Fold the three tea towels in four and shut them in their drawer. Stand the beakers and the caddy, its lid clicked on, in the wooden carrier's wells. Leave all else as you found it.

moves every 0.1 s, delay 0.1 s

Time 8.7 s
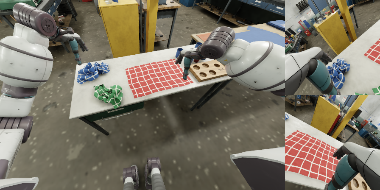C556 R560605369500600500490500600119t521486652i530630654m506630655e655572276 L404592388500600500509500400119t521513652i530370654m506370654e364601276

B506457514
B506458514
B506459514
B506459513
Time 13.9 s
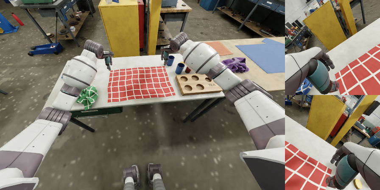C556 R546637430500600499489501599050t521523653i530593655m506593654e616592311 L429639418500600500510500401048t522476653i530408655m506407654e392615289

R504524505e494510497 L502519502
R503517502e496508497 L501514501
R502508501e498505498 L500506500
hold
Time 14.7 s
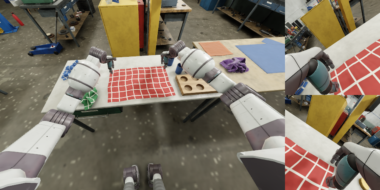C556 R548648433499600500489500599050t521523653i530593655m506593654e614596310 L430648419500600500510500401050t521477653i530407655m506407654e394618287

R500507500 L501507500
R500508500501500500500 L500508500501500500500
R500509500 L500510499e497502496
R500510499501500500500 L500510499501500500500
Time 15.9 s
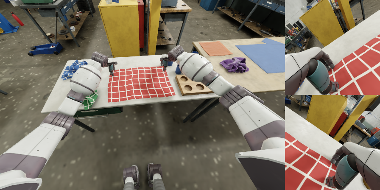C556 R548655433500600502489497599050t521523653i530593655m506593654e614599308 L430655419500600502510502401050t521477653i530407655m506407654e394620285

R500503500 L499503500
R500505500 L500505500
L500505500
hold
hold
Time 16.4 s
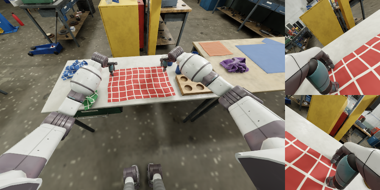C556 R548656433500600502489498599050t521523653i530593655m506593654e613600308 L430656419500600502510502401050t521477653i530407655m506407654e394620285

R500501499t500503500i500496500m500497500 L500502499t500497500i500504500m500503500
R500501498t500505500i500495500m500495500 L500502498t500496500i500505500m500505500
R500501498i500495500m500495500 L500502497i500505500
R500501498t500504500i500495500m500495500 L500503497t500496500i500505500m500505500
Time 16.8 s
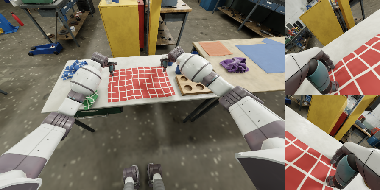C556 R548657432500600502489497599043t522526653i530590655m506589654e614600308 L430656419500600502510502401044t521475653i530411655m506410654e394620285

R500501498t500503500i500495500m500495500 L500503497t500497500i500505500m500504500
R500501497t500503500i500495500m500495500 L500503497t500497500i500506500m500505500
R500501497t500503500i500494500m500495500 Lt500497500i500506500m500505500
R500501498t500503500i500494500m500495500 L500502498t500497501i500506500
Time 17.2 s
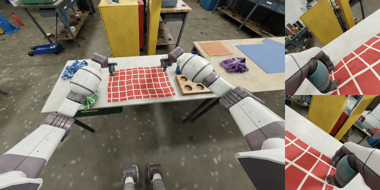C556 R548657431500600503489497599033t521530653i530584655m506583654e614600307 L430656418500600502510502401034t521471653i530417655m506416654e393621284

R500501498t500503500i500494500m500495500 L500503497i500506500m500505501
R501501498t500503501i500494500m500495500 L500503497t500496500i500506500m500505500
R501501498t500503501i500494500m500495500 L500503497t500495500i500506500m500505500
R501501498t500503500i500494500m500495500 L500503497t500495500i500506500m500506500
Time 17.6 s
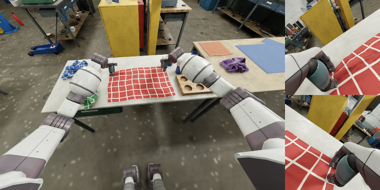C556 R548657430500600502489497599022t522534653i530576655m506577655e615600307 L430656417500600502510502401024t521467653i530424655m506422655e393621283

R500502498t500505500i500494500m500495500 L500503497i500506500m500505500
R500502498t500505500i500494500m500495500 L500503497t500495500i500507500m500505500
R500502498499500500500i500494500m500495500 L500503497t500495500i500507500m500506500
R500502498t499505500i500494500m500495500 L500503498499500500500t500495500i500507499m500505500
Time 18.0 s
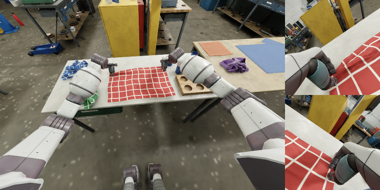C556 R549657429500600502489498599011t522539653i530569655m506571655e616600306 L431656416500600502511502401012t521462653i530431655m506428655e393621282

R500502498t499505500i500493500m500495500 L500503498t500495500i500508499m500506500
R500502498t499505500i500493499m500495500 L500503498t500494500m500506500
Rt500506500m500495500 Lt500494500m500506500
Rt500506500m500494500 Lt500496500m500506499
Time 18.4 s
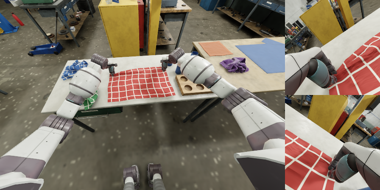C556 R549657428500600502489498599000t522544654i530562655m506565655e616600306 L431656415500600502511502401002t521457654i530436655m506434655e392622282

Rt500506500 Lt501487496i499510496m500505497
Rt500508499 Lt503476491i499517493m501509495
Rt500508499 Lt504467487i499523490m501511494
Rt500509498i500495499m500498499
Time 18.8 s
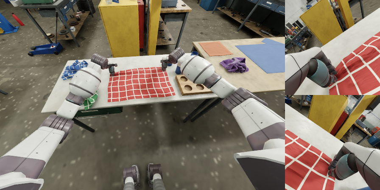C556 R549657428500600501489499599000t522548654i530563655m506560655e617600306 L431656415500600502511502401000t521456653i530437655m506438654e392622282

Rt501519493i499487495m500495497
Rt503529488i499480491m501492495
Rt504532486i498479491m501491495
hold
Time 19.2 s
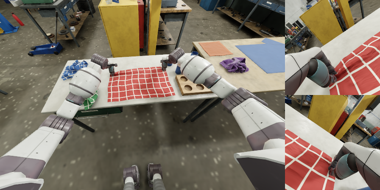C556 R548657428499600501489498599000t520550654i527561654m506558653e617600306 L431656415500600502511502401000t520456654i528438655m505439654e392622282

hold
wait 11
R499498499 L499500499
R500495498501500500500 L499496497501500500500
R500489496 L500491495
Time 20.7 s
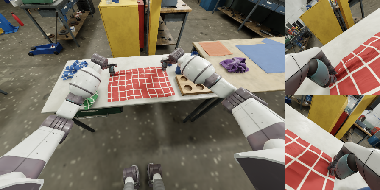C556 R549657428500600501489499599000t521550654i531560654m506558653e617600305 L431656414500600502511502401000t520456654i528438655m505439654e392622281

R500484494502500500500 L500485494501500501500
R500482493 L501482493501500501500
R501484493501500500500t500501499i499502500m499506501 L501483493502500500500
R500486494t500500499i499505500m499507501 L501486494
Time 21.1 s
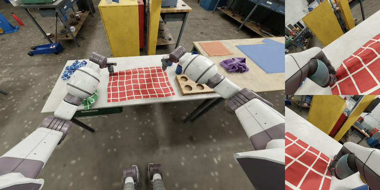C556 R549651426500600504489496599000t521550654i531560654m506558653e620598304 L431650412499600503511503401000t520456654i528438655m505439654e390621280

R500487495501500500500i499505501 L501488495
R500491497t500504499i500504501 L500491497500500500500
R500494498t501505499i501503500m500501500 L500493497
R500497499i501503500m500499500
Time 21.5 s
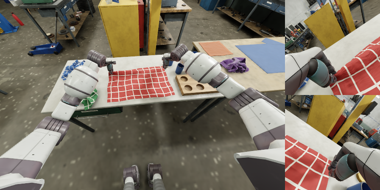C556 R549646424500600505489495599000t520548654i530561654m506564654e623597303 L431645410500600505511505401000t520456654i528438655m505439654e389621279

Ri500503500m500499500
Rt501503499
Ri500504500
Ri501504500
